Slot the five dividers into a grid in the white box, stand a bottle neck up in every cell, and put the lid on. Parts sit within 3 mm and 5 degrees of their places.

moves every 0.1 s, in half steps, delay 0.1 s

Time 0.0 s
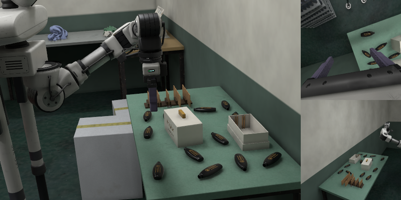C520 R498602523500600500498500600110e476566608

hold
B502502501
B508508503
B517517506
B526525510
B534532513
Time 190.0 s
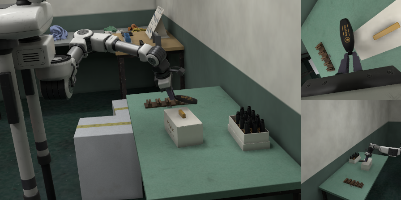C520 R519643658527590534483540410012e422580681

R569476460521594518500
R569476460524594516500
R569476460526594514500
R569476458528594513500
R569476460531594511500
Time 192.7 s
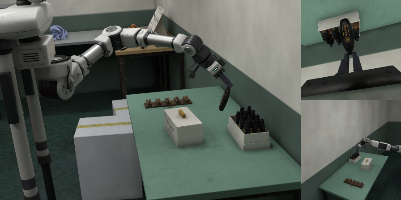C520 R576624628567574507489500599012e456577666

R528544543503500456500
R519558523500502472500
R509564509500500486500
R501566504
R500564500
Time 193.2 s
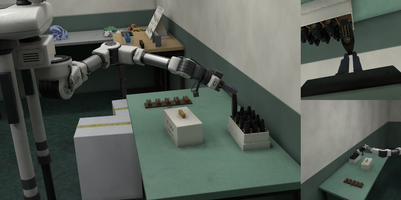C520 R582635637587549509489502599012e451595674

R500562500
R500554500
R500542500
R498528500
R498514500
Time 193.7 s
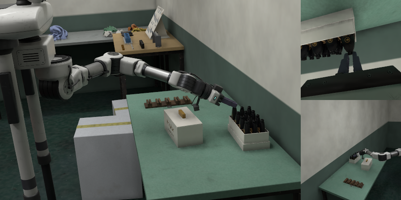C520 R582650637587549509489501599012e452606674

R500506500
hold
hold
R500502500500500500518
hold
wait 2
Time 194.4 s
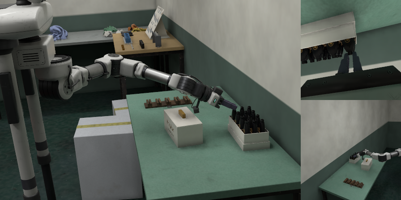C520 R582651637587549509489501599012e452607674

hold
hold
R496490499
R490474498
R474460498495498503500
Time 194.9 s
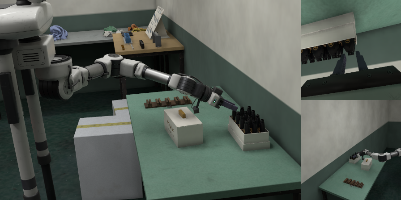C520 R582651637587549509489501599030e452607674

R454454497487492508500
R430460497471482518506
R408476495455472527500
R391490495446460536500
R384496493445452540500
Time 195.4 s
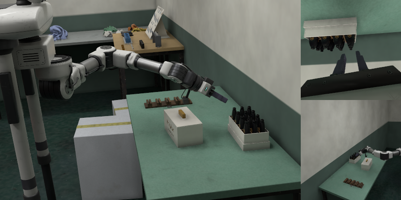C520 R568642636580560508477518596030e444597678

R380496493447448540500
R378494493449444540500e455486513
R378494493453440541500e460484510
R378492493459436544500e467480507
R378492493464434545500
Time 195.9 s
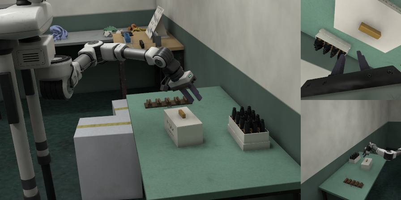C520 R538640634552585506430539560036e432592681

R376490492471432544500
R376490492475430543500
R377488494481430544500
R396490493485440540500
R422492496491454531500
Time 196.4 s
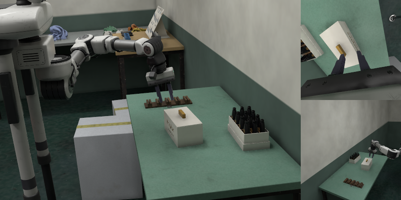C520 R507638632516599502401516500036e423585682

R452496496497470520500
R478498498
hold
hold
hold
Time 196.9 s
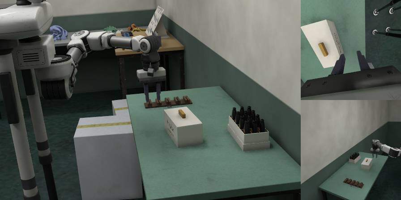C520 R495637632500600501403501477036e420581682

hold
B501500500
B510500500
B524500500
B541499500
B552499501
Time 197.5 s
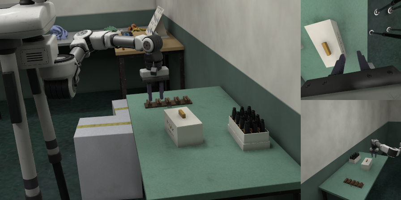C520 R501636632501600501403501477036e424581682

B555499501
B550499501
B538499500
B521500500
hold
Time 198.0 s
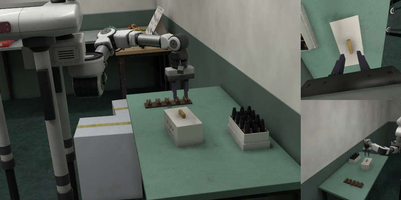C520 R526637635500600501403500477036e448581685

hold
hold
hold
hold
hold
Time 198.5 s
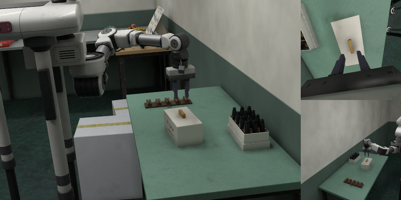C520 R525637635500600501403500477036e449581685

hold
R500506500
R500514498
R498522498
R498526498
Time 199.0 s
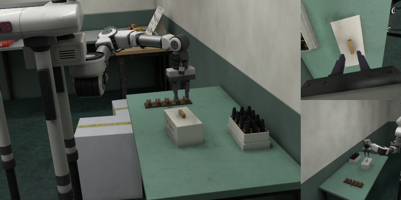C520 R525638635500600501403500477036e450582685

R500518498
R500508498
hold
hold
hold
R500522500
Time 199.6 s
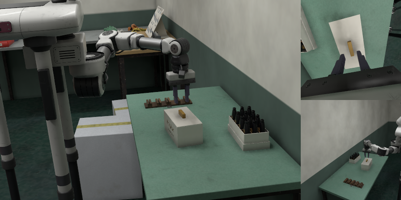C520 R525642635500600501403500477036e450583686

R500544500
R500560502
R500560502498500498500
R500548500
R500534500500500498464
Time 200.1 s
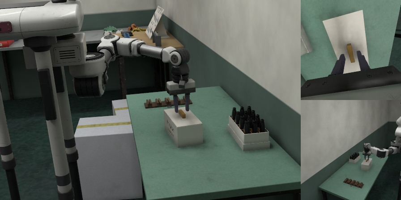C520 R525653635501600500403501477036e450588687

R500518500
hold
hold
hold
hold
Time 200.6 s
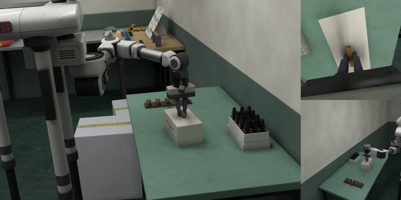C520 R525657635501600500403502477014e450590687

R500496500
R500482500
R500464500500498500500
R504448499500486500500
R511442496500470500500
R519450493498442500500
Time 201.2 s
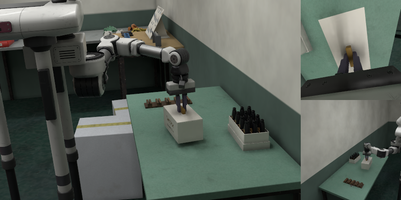C520 R525650635501600500404502474013e450587687

R528462490498420502500
R532470489498408502500
R534472489500404500500
R532472489500402500500
R532472489500402500500e530488489
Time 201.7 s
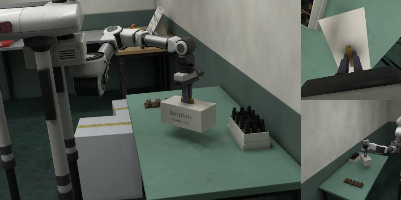C520 R532640633501600500441500419013e456577683

R532472489500402500500e532498491
R532472489500402500500e535512494
R532470489500402500500e532496489
R533472487500402500500e532500489
R533472487500402500500e533496487
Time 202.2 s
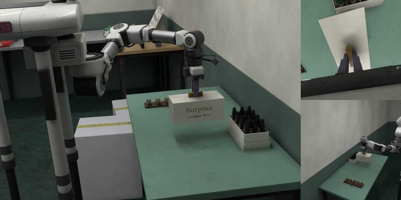C520 R540633630500600500523500403013e464576680

R532472489500402500500e529484482
R532470489500402500500e529490484
R532472489500402500500e531490483
R533474487500402500500e531494483
R530474491500406500500e529496484
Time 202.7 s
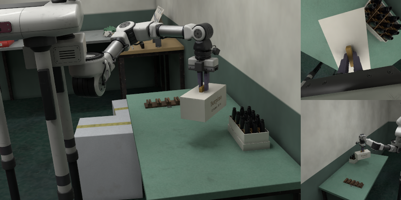C520 R548626627500600500589500454013e472574676

R524478492500426498500e522498487
R517484495500448500500e514492490
R509492497500474500500
R504496499500490500500
hold
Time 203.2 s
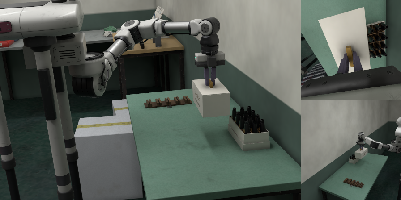C520 R554622625500600500600500510013e477572673

hold
hold
R521502497
R548506494
R575508488
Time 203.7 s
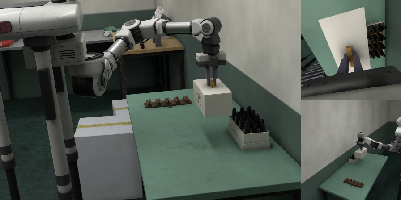C520 R556622625500600500599500510013e478572672

R590510484500500498500
R596510483
R596510485499500496500
R589510486
R579508487
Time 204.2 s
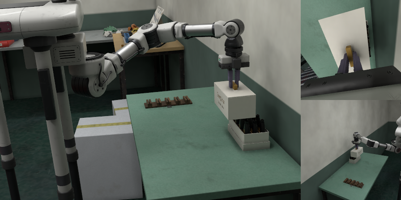C520 R579624621501600499599499510013e495575661

R558506489
R537506494501498496500
R514518500497498493500
R497530506496500489500
R489540508496500489500
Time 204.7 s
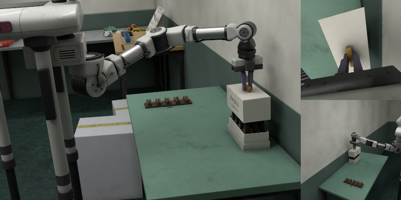C520 R589628619504600498599497511013e504578654

R489540504497500491500
R494538501
R498532500
R505522497
R509516493500500502500
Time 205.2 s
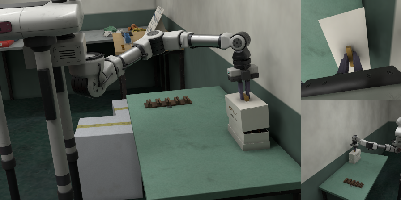C520 R588637620509600497599492511013e500582660

R513514492503500509500
R513516494504500513500
R511520496504500511500
R507524497503500507500
R502528500
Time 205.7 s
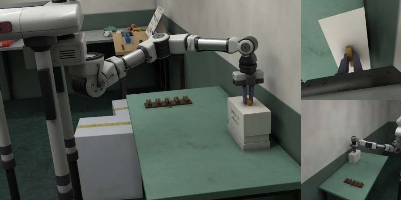C520 R591642619501600499599499511013e506585654

R500530502
R498530500500500500500
R500524500
R500516500
R500510500
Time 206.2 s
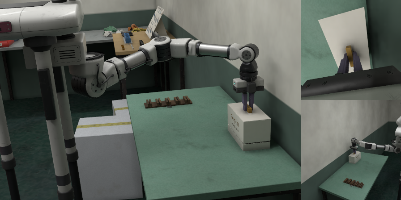C520 R591649619500600499599500511013e507588654

R500506500
hold
hold
R500506500500500500521
hold
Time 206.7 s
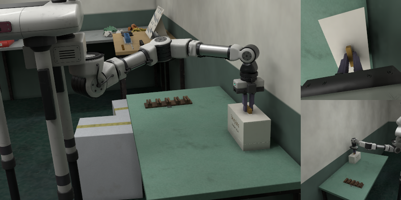C520 R591649619500600500599500511013e507588654

hold
hold
hold
hold
R500490500
R500472500
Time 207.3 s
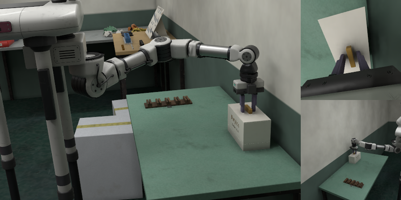C520 R591650619500600500599500511034e507589654

R492450501
R476434498
R454432495500500500526
R433442491e455468537
R427460490
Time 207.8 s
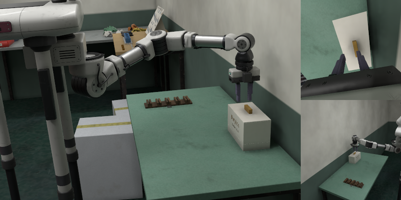C520 R584636618501600500599499511034e504582656

R437474492
R460484496
R482492497
hold
hold
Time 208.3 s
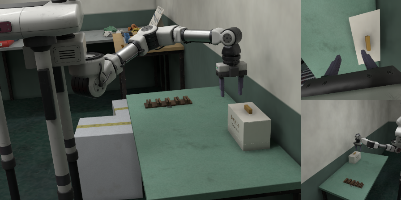C520 R573631616501600500599499511060e495577663

hold
hold
hold
hold
hold
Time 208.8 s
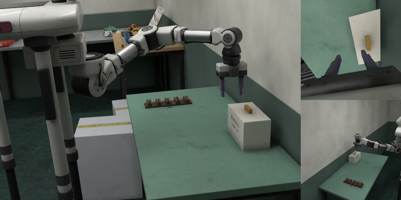C520 R573631616500600500599500511060e495577663

hold
hold
hold
hold
hold
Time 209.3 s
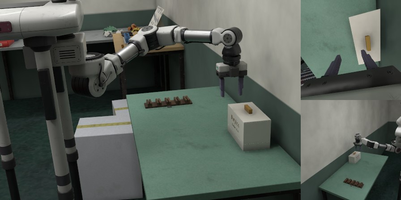C520 R573631616500600500599500511060e495577663

done
